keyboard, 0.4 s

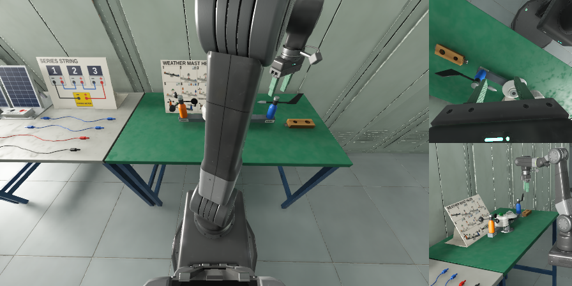R 253 304 531, -1 100 0, -85 -1 -53, 60. Base. Head 0 50. Camera 588, 0 77 64, 100 0 0

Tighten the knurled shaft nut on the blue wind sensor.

esc
